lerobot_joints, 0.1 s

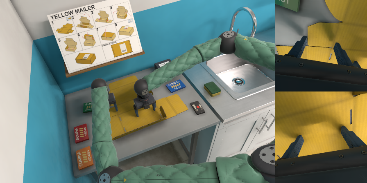R joints 88 -2 -104 78 90 -76 92, 735 290 15, 0 0 -100, -20 -98 0, 97. L joints 57 50 -52 82 71 -100 7, 859 466 30, -6 -4 -100, -29 -96 6, 70. Torso joints 739. Base. Camera 70 628 956, 64 -29 -71, -52 -84 -12
{"right_j1.pos": 87.8, "right_j2.pos": -2.3, "right_j3.pos": -103.8, "right_j4.pos": 77.9, "right_j5.pos": 90.1, "right_j6.pos": -76.1, "right_j7.pos": 92.4, "right_grip.pos": 89, "left_j1.pos": 56.9, "left_j2.pos": 49.8, "left_j3.pos": -52.3, "left_j4.pos": 81.7, "left_j5.pos": 71.0, "left_j6.pos": -99.6, "left_j7.pos": 7.2, "left_grip.pos": 64, "t1.pos": 739.2, "forward.pos": 0.0, "left.pos": 0.0, "turn_left.pos": 0.0}

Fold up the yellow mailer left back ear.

{"right_j1.pos": 87.4, "right_j2.pos": -3.4, "right_j3.pos": -104.6, "right_j4.pos": 76.5, "right_j5.pos": 90.5, "right_j6.pos": -77.3, "right_j7.pos": 91.7, "right_grip.pos": 90, "left_j1.pos": 56.9, "left_j2.pos": 49.9, "left_j3.pos": -52.2, "left_j4.pos": 81.5, "left_j5.pos": 71.0, "left_j6.pos": -99.5, "left_j7.pos": 7.0, "left_grip.pos": 64, "t1.pos": 738.3, "forward.pos": 0.0, "left.pos": 0.0, "turn_left.pos": 0.0}
